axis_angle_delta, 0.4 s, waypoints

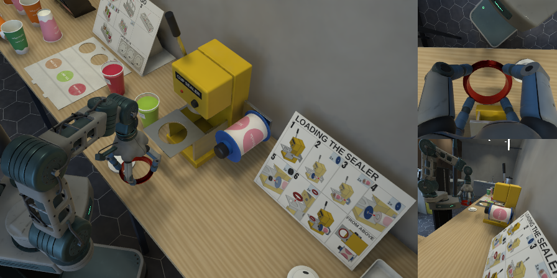R 312 214 149, 2 -3 -100, -8 100 -3, 91, tips 0 -54 157, 55 0 158, 0 56 157, -55 0 158. Base. Camera 624 -417 1150, -8 61 -79, 99 14 1

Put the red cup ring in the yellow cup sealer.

position: 0.4 6.3 6.8; rotation: 0.51 -0.60 0.62 5.7; gripper: 7.6; thumb: 0.0 1.6 -0.3; index: -2.3 0.0 -0.5; middle: 0.0 -2.4 -0.5; ring: 2.3 0.0 -0.5
base: 0.0 0.0 0.0
